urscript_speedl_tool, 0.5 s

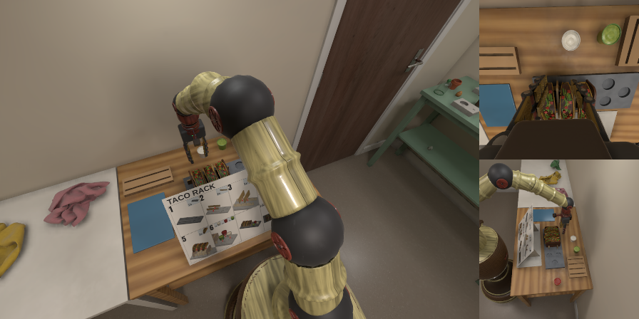R -178 755 584, 0 100 -1, 92 0 40, 54. Base. Camera 888, 0 80 60, 100 0 0

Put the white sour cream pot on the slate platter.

speedl(in_tool([0.161, 0.060, 0.092, 0.01, 0.00, -0.02]), a=5)
rq_move(128)
set_base([0.000, 0.000, 0.000])
